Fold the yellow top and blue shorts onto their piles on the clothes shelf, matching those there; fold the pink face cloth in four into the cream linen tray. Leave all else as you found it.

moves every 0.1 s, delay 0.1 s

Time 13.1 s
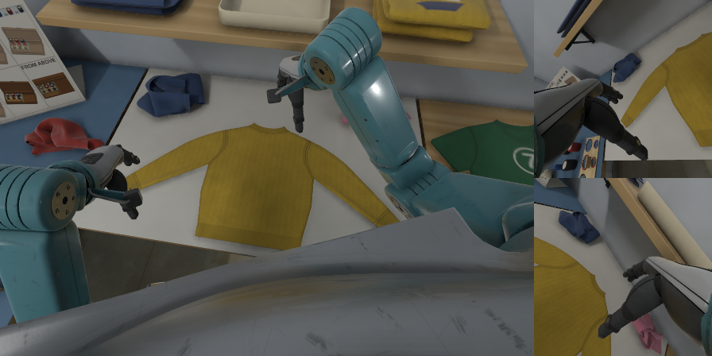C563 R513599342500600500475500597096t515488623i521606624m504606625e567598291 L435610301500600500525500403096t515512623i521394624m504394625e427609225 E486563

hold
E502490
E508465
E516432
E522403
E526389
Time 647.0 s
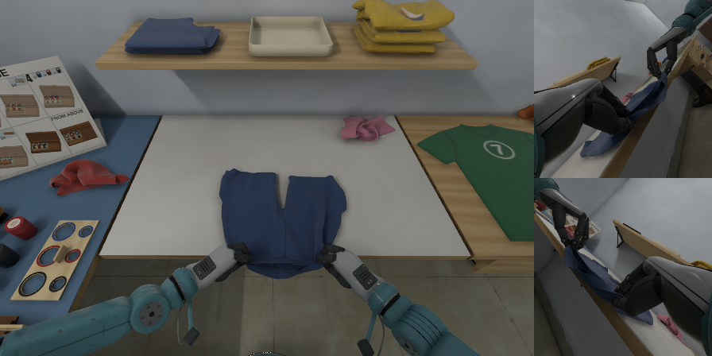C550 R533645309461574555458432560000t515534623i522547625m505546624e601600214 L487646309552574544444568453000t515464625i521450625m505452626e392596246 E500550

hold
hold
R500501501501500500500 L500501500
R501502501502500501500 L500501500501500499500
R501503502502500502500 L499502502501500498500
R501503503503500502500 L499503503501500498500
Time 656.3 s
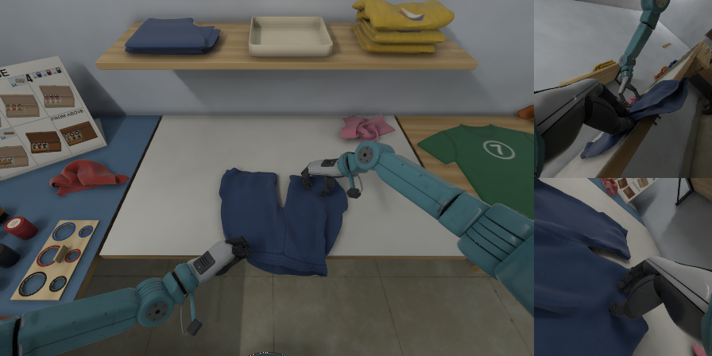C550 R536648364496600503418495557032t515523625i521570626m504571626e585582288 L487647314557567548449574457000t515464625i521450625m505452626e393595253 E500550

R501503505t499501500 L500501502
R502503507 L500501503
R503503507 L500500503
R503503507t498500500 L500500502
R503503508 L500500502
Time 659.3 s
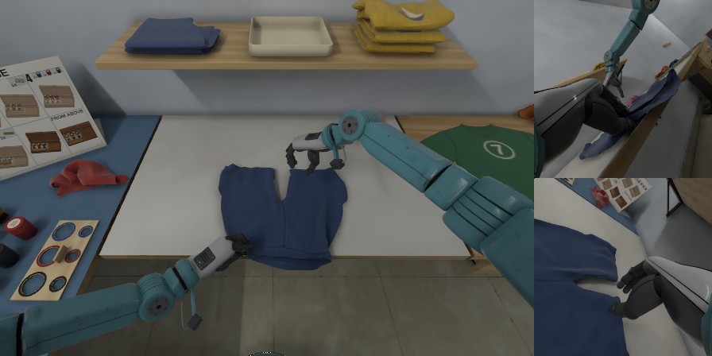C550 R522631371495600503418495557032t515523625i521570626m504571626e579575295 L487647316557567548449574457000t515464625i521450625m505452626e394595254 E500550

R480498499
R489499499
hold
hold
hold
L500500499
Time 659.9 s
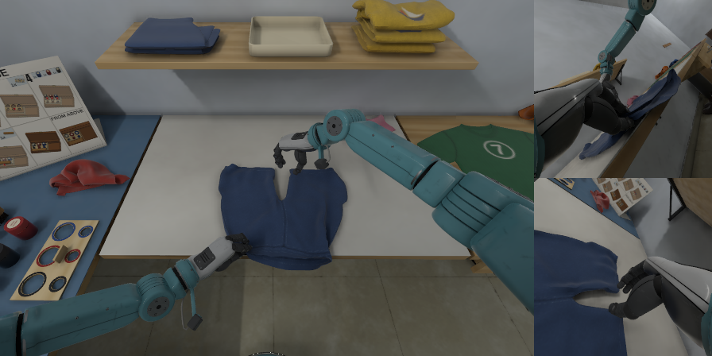C550 R516630370495600503418494557032t515523625i521570626m504571626e575574296 L487647316557567548449574457000t515464625i521450625m505452626e394595254 E500550

L502500498 B502501500
L503500496 B504503500
L505500495 B506505500
L505501493 B507506500
L507500491 B508506500
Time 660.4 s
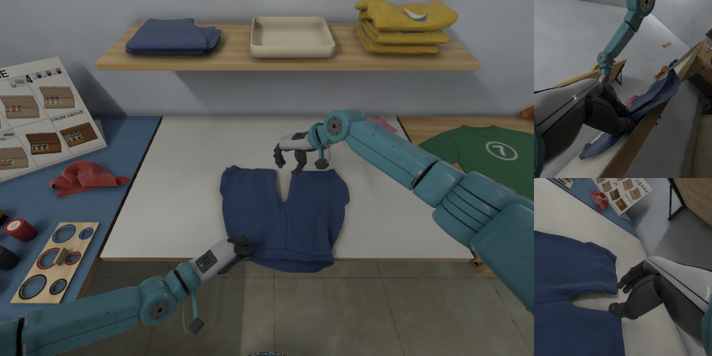C550 R516630370495600503418494557032t515523625i521570626m504571626e576574296 L488647314557567548449574457000t515464625i521450625m505452626e394595252 E500550

L508500490 B510507500
L509500489 B511508500
L509500488e503504495 B511509500
L510500487 B512510500
L510500487 B512510500
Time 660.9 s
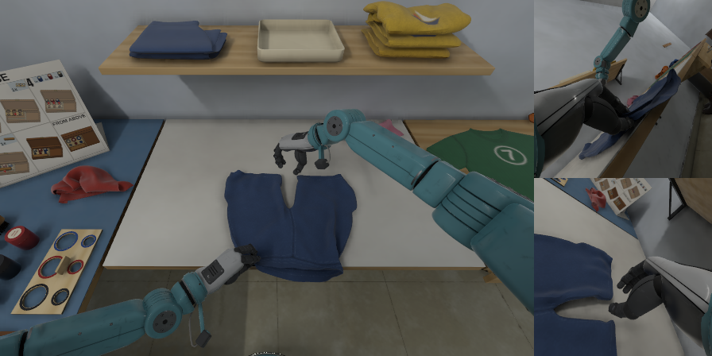C550 R516630370495600503418494557032t515523625i521570626m504571626e576574296 L493647309557567548449574457000t515464625i521450625m505452626e396598248 E500550

L510500488 B512509501
L509500489 B511508501
L509500489 B510508500
L508500490 B509507500
L506500491 B508506500
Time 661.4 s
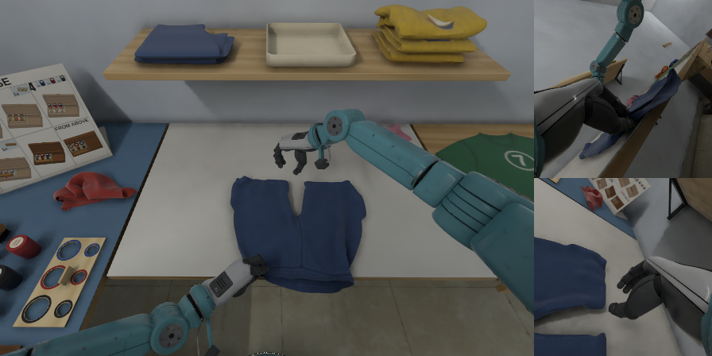C550 R516630370495600503418494557032t515523625i521570626m504571626e575574296 L497647303557567548449574456000t515464625i521450625m505452626e398601245 E500550

L505500493 B506505500
L504500495 B505504500
L503500497
hold
hold
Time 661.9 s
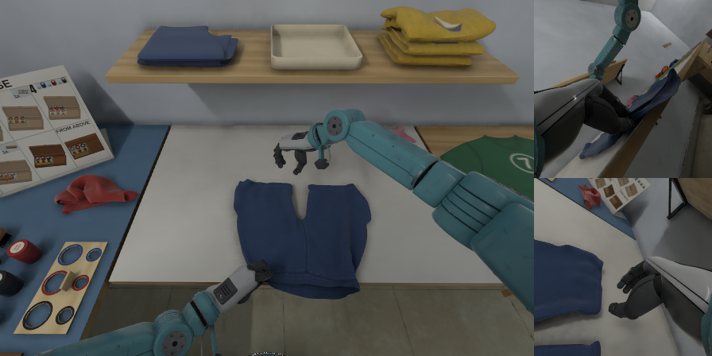C550 R516630370495600503418494557032t515523625i521570626m504571626e576574296 L500647300557567548449574457000t515464625i521450625m505452626e399602242 E500550

hold
hold
hold
hold
R494500498
R487500496
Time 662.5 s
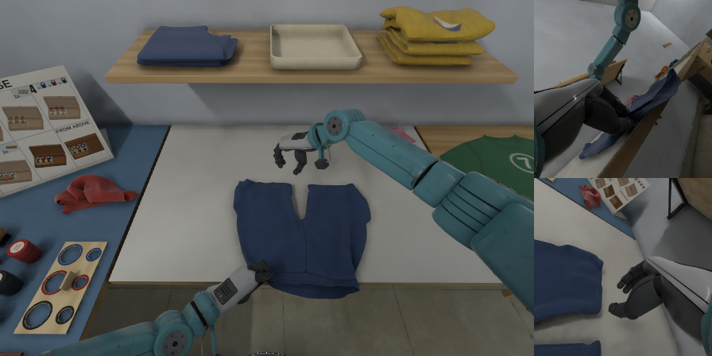C550 R516630370495600503418494557032t515523625i521570626m504571626e575574296 L500647300557567548449574457000t515464625i521450625m505452626e399602242 E500550

R478500494
R473501493
R470502492
R468502492
R469502492501500501500
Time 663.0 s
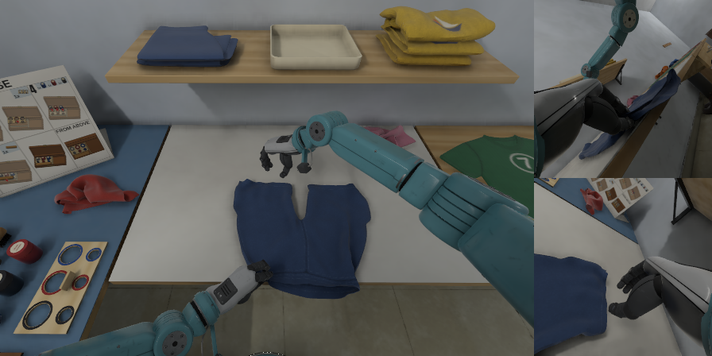C550 R504630367495600503418494557032t515523625i521570626m504571626e570575297 L500647300557567548449574457000t515464625i521450625m505452626e399602242 E500550

R471503492
R472504493
R473505494
R475508495
R478511495
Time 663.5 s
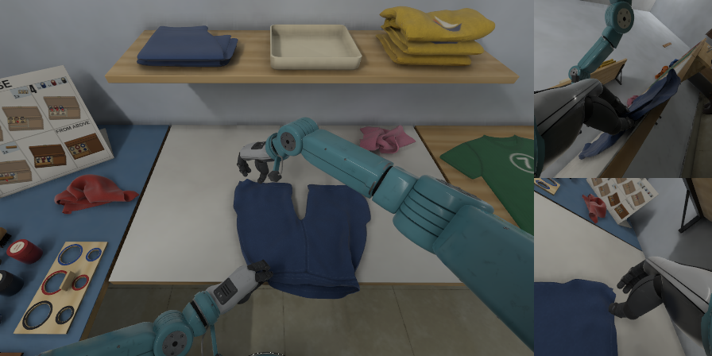C550 R490632364494600504418493557032t515523625i521570626m504571626e560576297 L500647300557567548449574457000t515464625i521450625m505452626e399602242 E500550

R481515496
R484519497e481500498
R487519498e483498499
R492514499e487498499
R496507500
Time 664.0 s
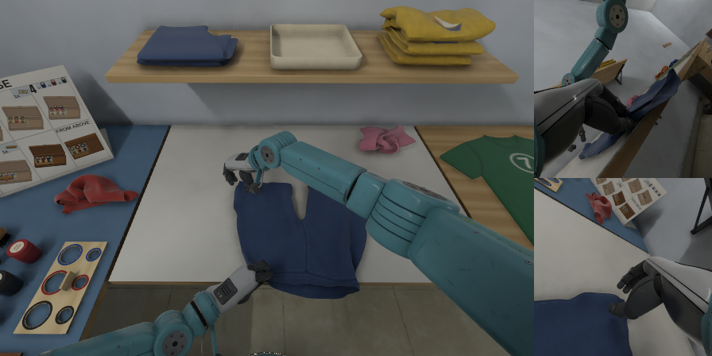C550 R479640361494600503418493557032t515523625i521570626m504571626e550577296 L500646300557567548449574457000t515464625i521450625m505452626e399602242 E500550

R499502500
hold
hold
R500502500
R500505500
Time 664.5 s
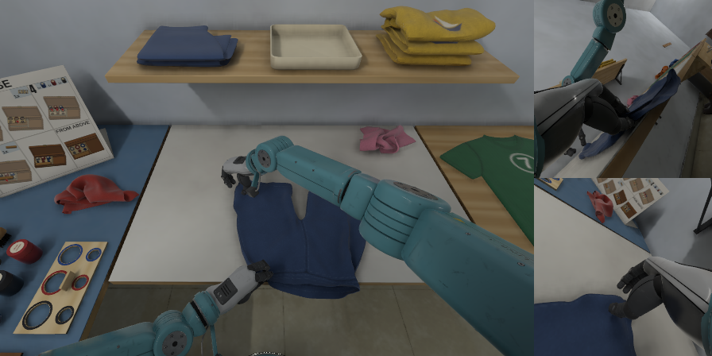C550 R478642361494600504418493557032t515523625i521570626m504571626e548576296 L500647300557567548449574457000t515464625i521450625m505452626e399602242 E500550

R500507500e496498500
R500507501e496497500
R500507501e494498500
R500508500e494500499
R500507501e493499498
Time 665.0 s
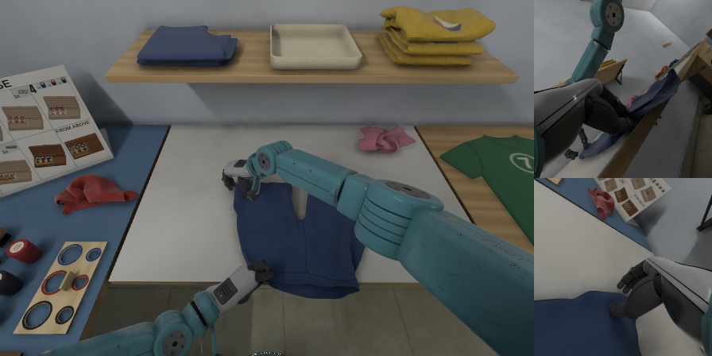C550 R478646361494600504418493557032t515523625i521570626m504571626e545576295 L500647300557567548449574457000t515464625i521450625m505452626e399602242 E500550

R501506501e495499499
Re497499499
hold
hold
hold
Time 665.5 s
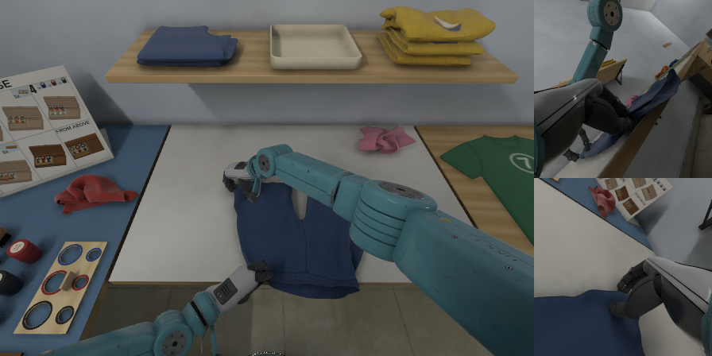C550 R479648362494600504418493557032t515523625i521570626m504571626e543576295 L500647300557567548449574457000t515464625i521450625m505452626e399602242 E500550

hold
R500502500
R500503500
R499504500
R500505500
hold
R500504500
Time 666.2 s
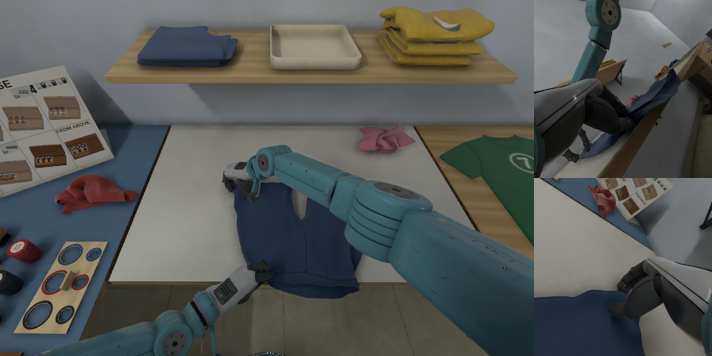C550 R478648362494600504418493557033t515522625i521570626m504571626e541576295 L500647300557567548449574457000t515464625i521450625m505452626e399602242 E500550

hold
R500503499
R501503499t499502500
hold
hold
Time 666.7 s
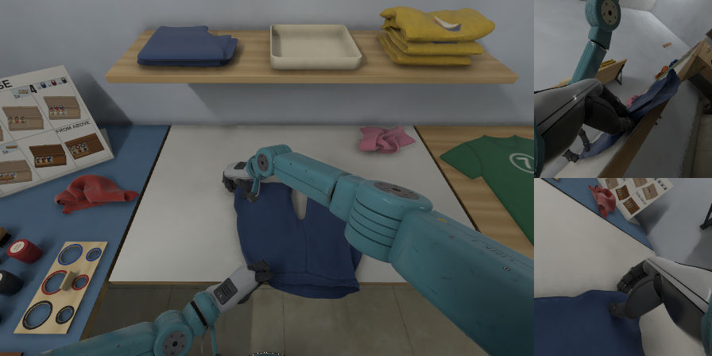C550 R478648362495600504418494557032t515523625i521570626m504571626e541575295 L500647300557567548449574457000t515464625i521450625m505452626e399602242 E500550

hold
R500504500
hold
Rt500500499
hold
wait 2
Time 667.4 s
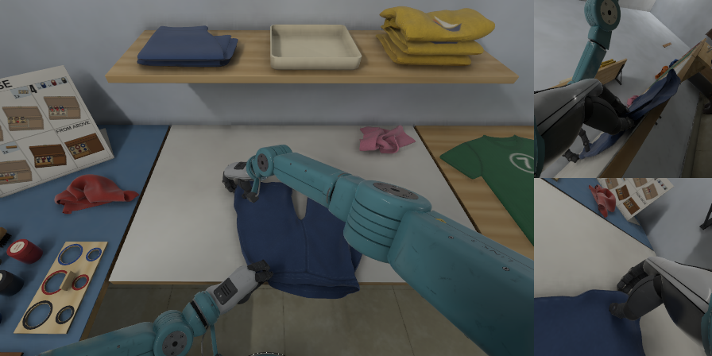C550 R478648362495600504418494557032t515523624i521570626m504571626e541575295 L500647300557567548449574457000t515464625i521450625m505452626e399602242 E500550

Rt500501501i500497500m500497500
Rt500503501i500494500m500494500
Ri500494500
Rt500504501i500494500m500494500
Rt500505500i500494500m500494500
Rt500506500i500494500m500494500
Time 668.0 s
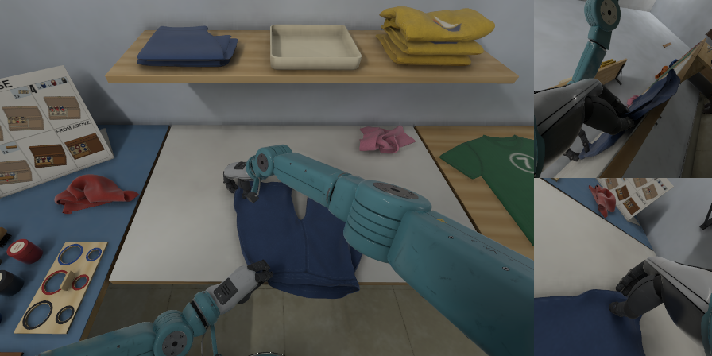C550 R478648362495600504418494557022t515525625i521562626m504564626e541575295 L500647300557567548449574457000t515464625i521450625m505452626e399602242 E500550

Rt500507500i500494500m500494500
Ri500494500m500494500
Rt500506500i500493500m500494500
Rt500507499i500493499m500494499
Rt500507499i500492498m500493499
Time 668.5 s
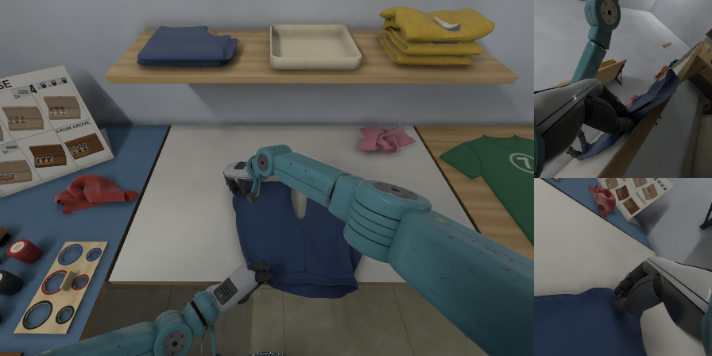C550 R478648362495600504418493557007t515532625i521553626m504554626e541575295 L500647300557567548449574457000t515464625i521450625m505452626e399602242 E500550

Rt501507499m500494499
Rt501502499i500498499
Rt501510497i499494498m500497498
Rt502518494i498489495m501495497
R501503499t503523492i498486494m501494496
hold
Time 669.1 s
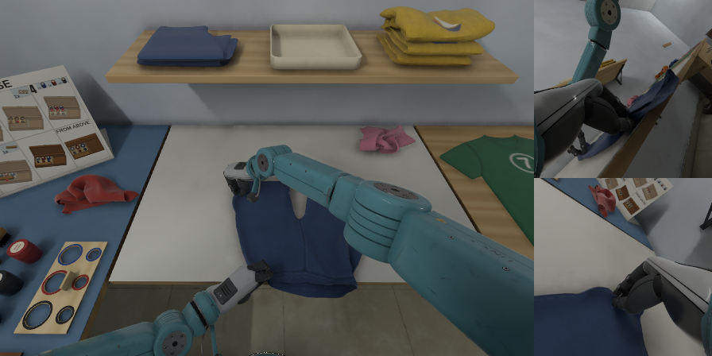C550 R478648362494600504418493557000t514535624i521549625m504549625e541575295 L500647300557567548449574457000t515464625i521450625m505452626e399602242 E500550

hold
R500504500
hold
hold
hold
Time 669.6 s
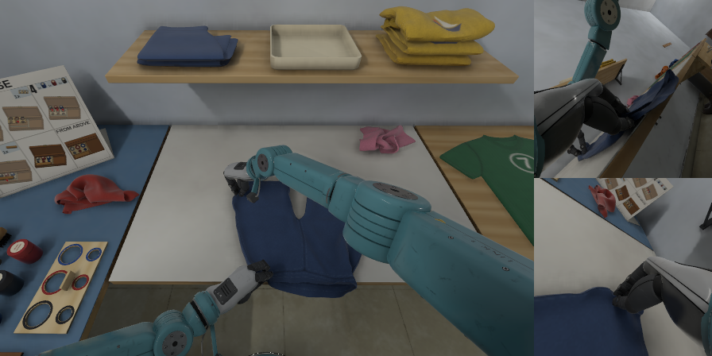C550 R478648362494600504418493557000t514536624i520549625m505550625e540575295 L500647300557567548449574457000t515464625i521450625m505452626e399602242 E500550

R501500499 L500498500
R502495499 L501496500
R503489499 L501493500
R504484499 L502491499500500501500
R506484498 L503491499500500504500
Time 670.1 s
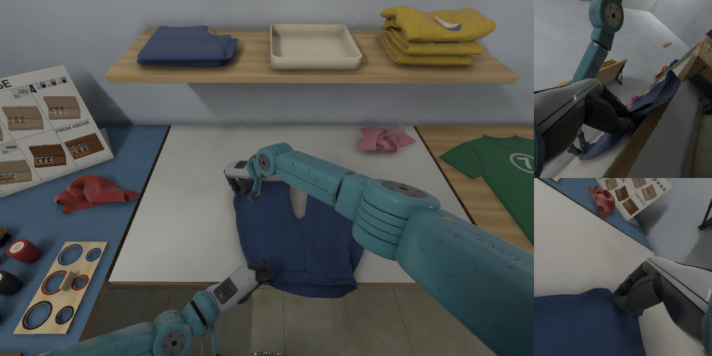C550 R479647362495600504418493557000t514536624i520549625m505550625e545575296 L500646300557567548449574456000t515464625i521450625m505452626e399602241 E500550

R507485499 L504491499500500506500e507506478
R508486500 L504489500501500506500e504503490
R509487501 L505490499500500506500e498498506
R509490501 L504494499500500506500e495496515
R508493501 L503497499500500505500e496496515
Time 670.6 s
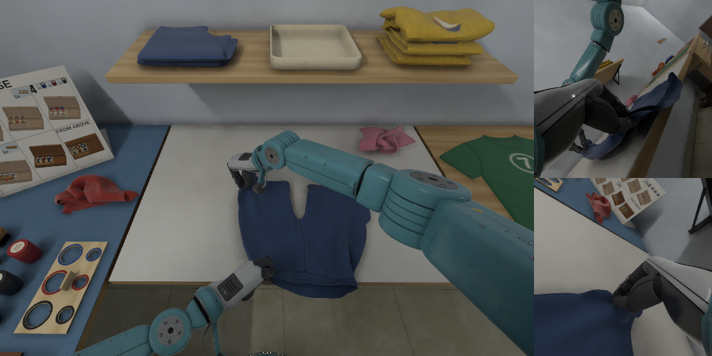C550 R483638362494600504418493557000t514536624i520549625m505550625e555573298 L502640300550572548442569457000t515464625i521450625m505452626e400604237 E500550

L501499499500500503500e497497509
Le499498503
hold
hold
hold
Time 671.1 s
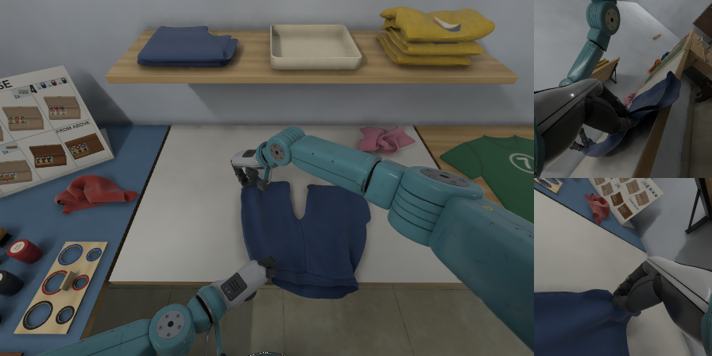C550 R485637362494600504418493557000t514536624i520549625m505550625e557573299 L502640299547574548439566457000t515464625i521450625m505452626e399602241 E500550

hold
R502497500501500500500 L501498499499501501500
R504495500 L502496499499502502500
R506493500500499501500 L503495500499502503500
R507491500500499501500 L503495500499503503500
R508489501 L504494500498504503500
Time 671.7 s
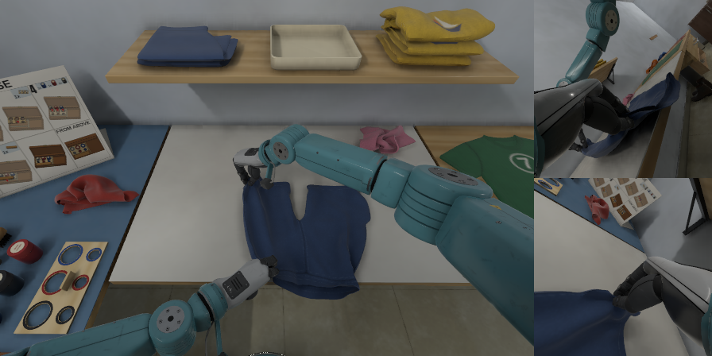C550 R486634362494600504418492556000t514536624i520549625m505550625e560572299 L503638299546576546436564457000t515464625i521450625m505452626e398601245 E500550

R510489501 L505493499497504504500
R512488500500499501500 L506492499497504505500
R514486500 L507492499497505506500
R516486501501499501500 L508492499497506506500
R518486501501499501500 L510491499497507506500
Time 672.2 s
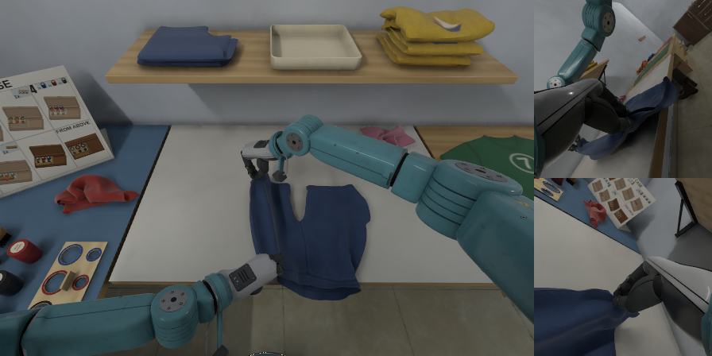C550 R492629362492600505417491556000t514536624i520549625m505550625e568571299 L506635298543581540429557459000t515464625i521450625m505452626e397596258 E500550

R520487500501499501500 L511492499496507507500
R522488500501498501500 L512492499496507507500e511478541
R523490500e522494498 L515492498496507506500e517468551
R525490501500499502500e523494496 L514493498496506506500e524455559
R526491501500499502500e523495494 L515493498496506506500e534444561
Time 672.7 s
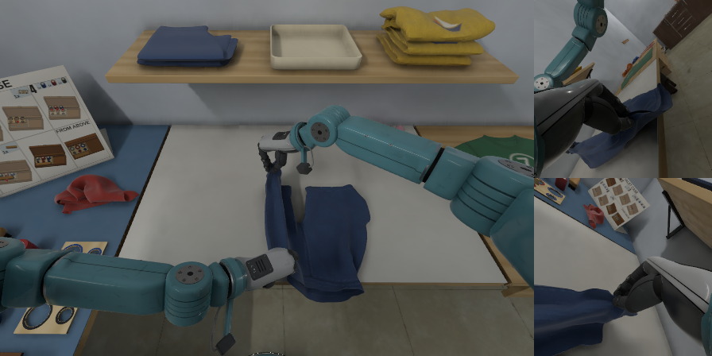C550 R503621362491599507416488553000t514536624i520549625m505550625e579568298 L513631297537588529417545467000t516464625i521450625m505452626e402585278 E500550

R528491501501499502500 L514495500497506506500e544435556
R528492500501499501500 L513496501497506507500e553430547
R528493500501499501500 L513497501497506507500e559431535
R528496500501498502500 L515497500496506507500e563437522
R529498500 L515498500496505507500e562443511
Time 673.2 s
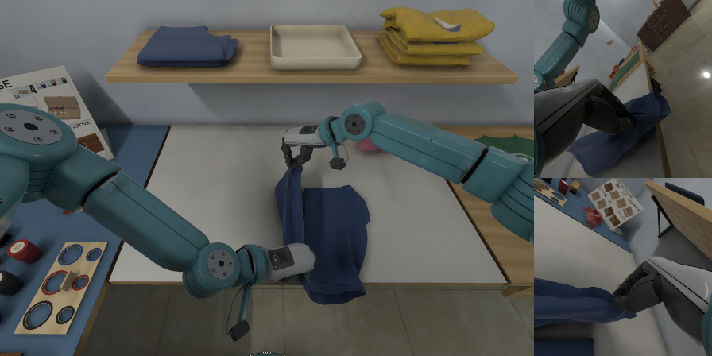C550 R518617362487599508416485552000t514536624i520549625m505550625e591566295 L519629297529593520410534474000t515464625i521450625m505453626e426553304 E500550

R528500500500499501500 L514499500497505506500e554455502
R527502500501499502500 L513500499497505505500e542469497
R527505500 L514501499497504505500e534478495
R528507500501500502500 L514503499497504505500e533484493
R528508501501500502500 L514503499498504505500e528487493
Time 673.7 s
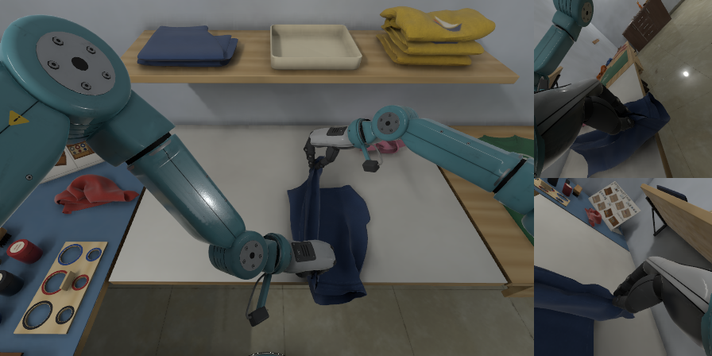C550 R532618362484598509415482550000t514536624i520549625m505550625e600567289 L526629297521597513405523480000t515464625i521450625m505453626e451532306 E500550

R528510501501500502500 L514504500498505505500e524491493
R527512500 L514505499497505504500e520495494
R526512500501499501500 L514505499497504504500e521497493
R525513500501499502500 L513506499498504505500e518500494
R524512501502500502500 L513505499498505505500e516499494
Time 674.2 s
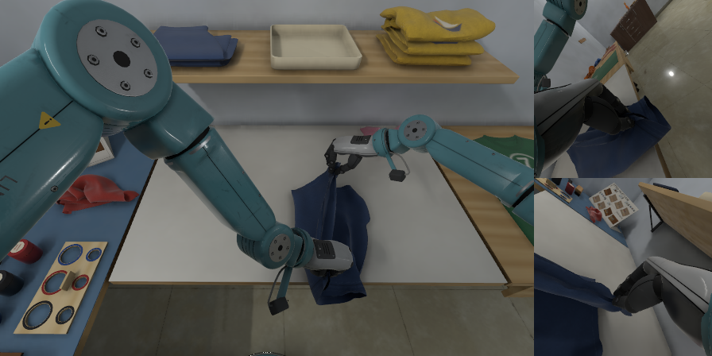C550 R546624362481598511415478549000t514536624i520549625m505550625e605570284 L533632296514599508402515487000t516464625i521450625m505453626e464528302 E500550

R522514501 L512506498497505505500e514503495
R520515501501500501500 L511507499497504505500
R518515501501500502500 L510508499498504504500
R516515500 L509509498498504503500
R513514500501500501500 L508508498498503503500
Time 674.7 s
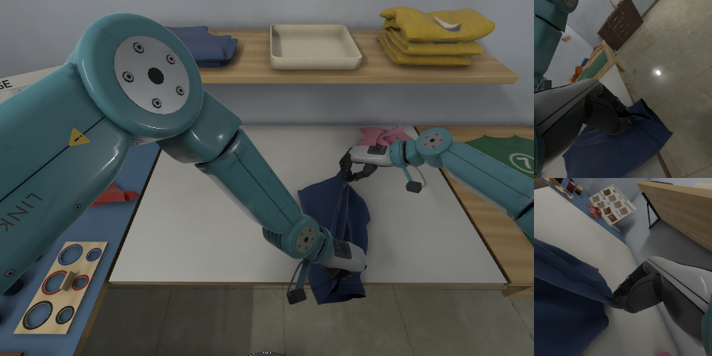C550 R557632362478597513416474548000t515536624i520549625m505550625e605574280 L539635296506600503400506495000t516464625i521450625m505453626e471529299 E500550

R511514501501500501500 L507507498498503503500
R510512501501500501500 L505507499498503503500
R508511501 L503507499498503502500
R506509501 L502505499498502501500
R505506502501500500500 L502504499498501501500
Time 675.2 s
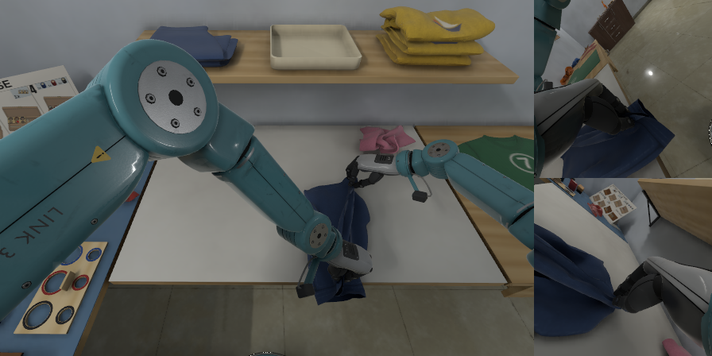C550 R562638362476596513417473548000t515536624i520549625m505550625e603578280 L542639296501600500400501500000t516464625i521450625m505453626e474534298 E500550

R503503502
R501501501
hold
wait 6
R501501500500500500500 L501501500500500499500
R502502500 L502503499499500498500
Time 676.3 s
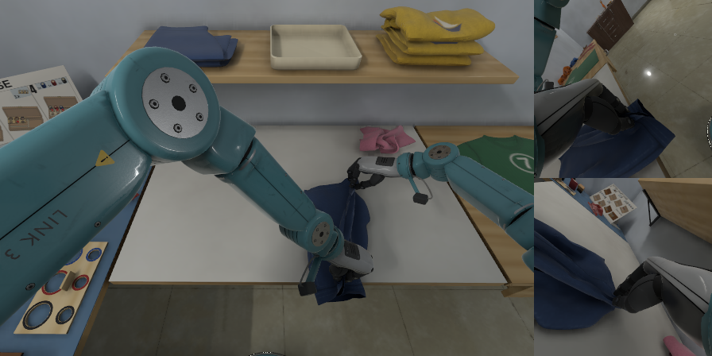C550 R563640362476596514417472548000t515536624i520549625m505550625e603579280 L542640296501600499400501500000t516464625i521450625m505453625e474535298 E500550

R502504500 L502505498499501497500
R502505501 L502506497499501496500
R503505501 L503506497498501496500
R503505501 L503507496498501496500
R503505501 L503507496498501496500
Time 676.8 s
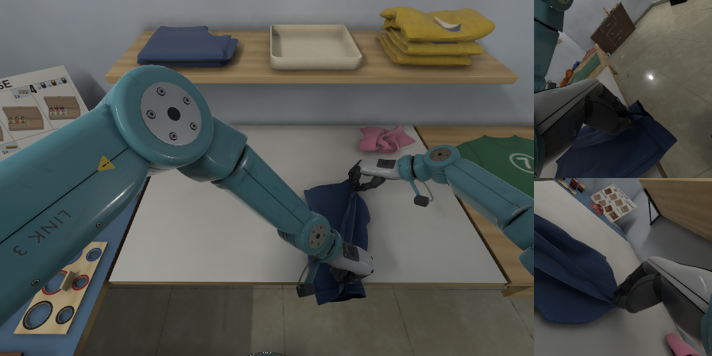C550 R565642362476596514417472548000t515536624i520549625m505550625e602579280 L544642296506600498400506501000t516464625i521450625m505453625e471541300 E500550

R503505501 L502507496499501496500
R502504501 L502506497499501497500
R502503501 L501504497499500498500
R501501501500500499500
L500501498499500499500
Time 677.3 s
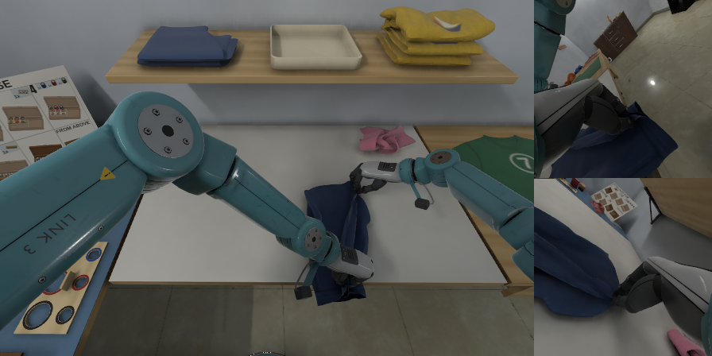C550 R566644362476596514417472548000t515536624i520549625m505550625e600580280 L546644295511599497401511502000t516464625i521450625m505453625e467547301 E500550

R500499502
L499501498
hold
L499502497t502477491i499516493m500506496
L500502497499500499500t501489496i500503498m499495499
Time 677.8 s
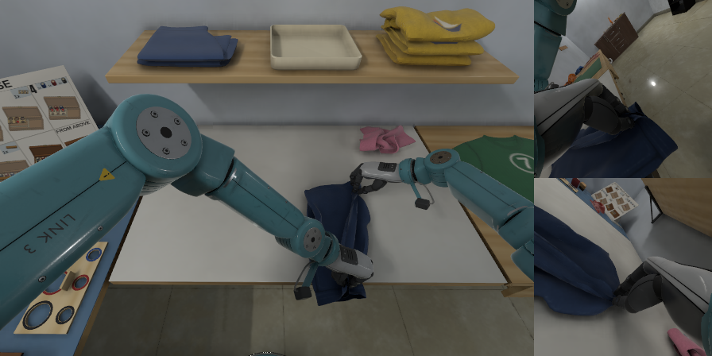C550 R566644362476596513416473548000t515536624i520549625m505550625e600580280 L546644295512599496401512503000t516464625i520450625m505453625e467548301 E500550

L500502496499501498500t500504499i501487501m499487501
L500502496499501497500t500510500i501484501m499485500
L502502497499500497500t500512500i501483499m500484499
L504502499499500497500i500492499m500489499
L507501499499500498500t500503500i500498499m500495500
